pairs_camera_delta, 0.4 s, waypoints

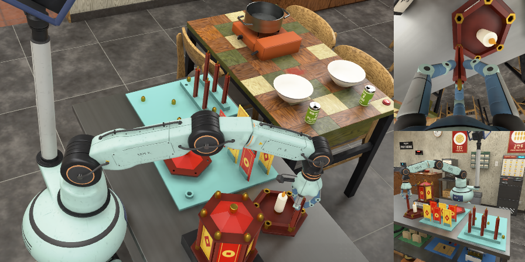R 347 245 1529, -6 72 69, 57 -54 62, 18, tips 0 -16 146, 14 9 146, -16 9 146. Base. Camera 2186, 8 -72 -69

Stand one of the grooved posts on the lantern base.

position x=-1 y=+3 z=+3 rotation rx=-0.1 ry=-0.3 rz=+0.3 grip=-14 thumb thumb_x=+0 thumb_y=+1 thumb_z=+0 index index_x=-1 index_y=+0 index_z=+0 middle middle_x=+1 middle_y=+0 middle_z=+0
